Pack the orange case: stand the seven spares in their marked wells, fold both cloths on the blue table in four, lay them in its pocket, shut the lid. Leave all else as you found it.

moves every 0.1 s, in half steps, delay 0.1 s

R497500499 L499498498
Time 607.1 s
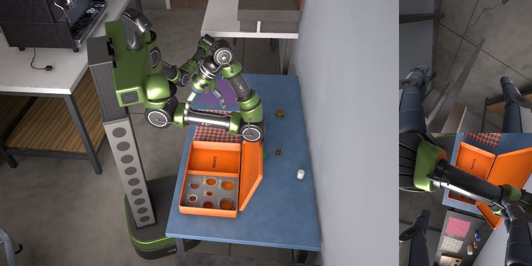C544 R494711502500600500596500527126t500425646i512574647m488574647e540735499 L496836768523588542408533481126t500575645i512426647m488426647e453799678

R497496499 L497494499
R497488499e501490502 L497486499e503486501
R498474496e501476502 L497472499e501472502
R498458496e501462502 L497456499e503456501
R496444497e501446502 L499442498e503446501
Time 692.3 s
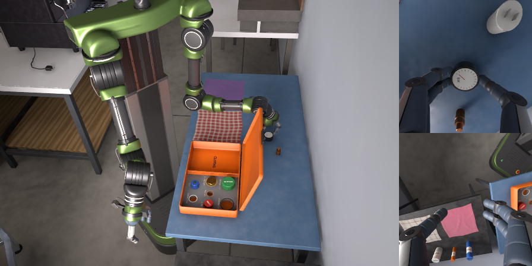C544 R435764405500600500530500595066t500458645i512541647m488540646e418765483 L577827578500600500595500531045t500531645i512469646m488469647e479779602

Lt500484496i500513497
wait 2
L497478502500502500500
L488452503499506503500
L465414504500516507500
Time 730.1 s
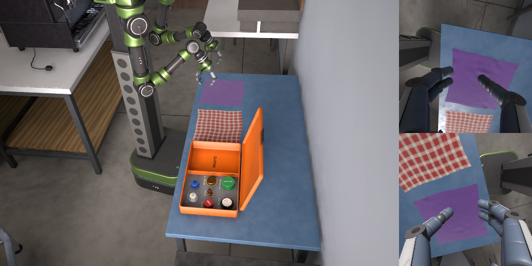C544 R495798661500600500407500537045t500469645i512530647m488531647e409780632 L505798712500600500600500494045t500531645i512470646m488469647e420772758

R540568493500502500500t500512497i500491498m500491498 L540568493500502500500t500491498i500506499m500507499
R554588492t500503500i500498500m500498500 L554588492t500498500i500501500m500502500
R562602490500504500500t500512497i500490498m500490498 L564602490500504500500t500491498i500507499m500508498
R566608488t500497501i500502501m500501501 L566608490t500502501i500501500m500500501
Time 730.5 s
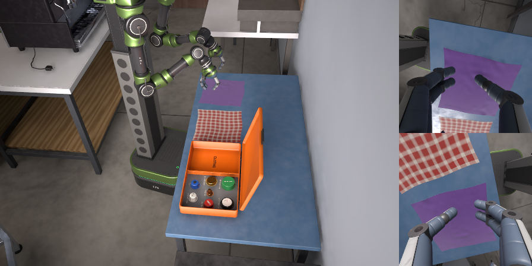C544 R503811660500600500407500538031t500476644i512524646m488525646e411780633 L513811711500600500600500493034t500525645i512474646m488475646e422774753

R556604490 L558604492t500502501
R544596494 L544596494i500498501m500497501
R526576495t500497501 L526574497m500499500
R512554498 L510552498
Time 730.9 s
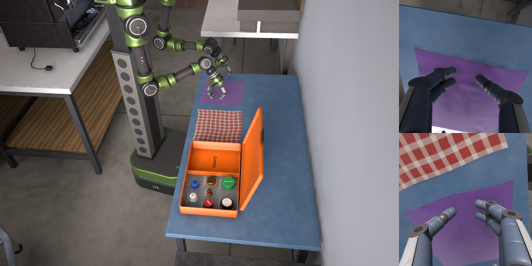C544 R511825658499600500408499539035t500474645i512525647m488525646e414780634 L521826710499600500600501492036t500527645i512474646m488474647e426776750

R502530498 L502530500
hold
hold
R498504500
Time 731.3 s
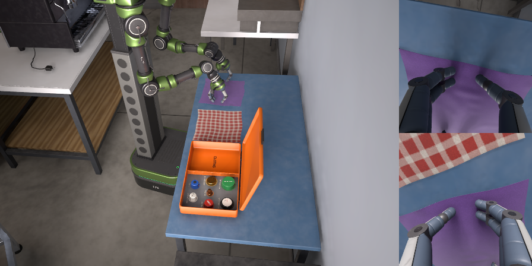C544 R512830658500600500408500538035t500473645i512526646m488526646e415780635 L522830710500600500600500492036t500527646i512474646m488474646e427776749

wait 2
R498504498t500505500i500496500m500495500 L498504498t500495500i500505500m500505500
L498502498
Ri500496500 Lt500495500
Rt500504500i500496500m500495500 L498502500500502500500t500495500i500504500m500504500
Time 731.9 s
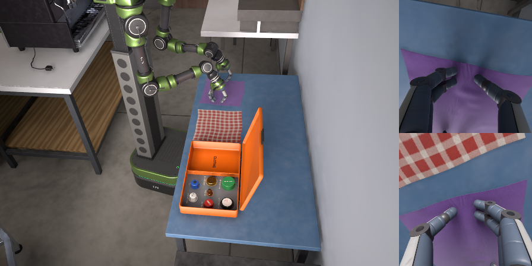C544 R512830658500600500408500538028t500477645i512522646m488522646e415780634 L522830710500600500600500492028t500523646i512478646m488478646e427776749

Rt500504500i500496500 L498502500t500495500i500504500m500504500
Rt500504500i500496500m500496500 Lt500495500i500504500m500504500
Rt500504500i500496500m500496500 Lt500495500i500504500m500504500
Rt500504500i500496500m500496500 Lt500495500i500504500m500504500
